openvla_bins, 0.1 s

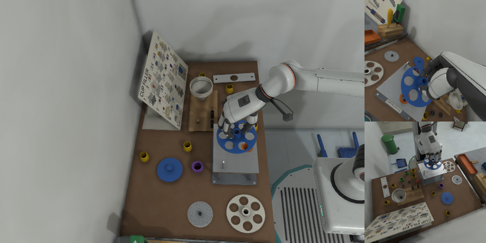R 207 38 1057, 9 54 84, -99 13 2, 22, tips 21 44 176, 33 89 178, 8 87 178, -15 61 80, -32 60 72. Base. Camera 1173, -10 -54 -84

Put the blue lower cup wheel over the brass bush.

128 130 129 128 125 125 14 128 128 128 128 128 128 128 128 128 128 128 128 128 128 128 128 128 128
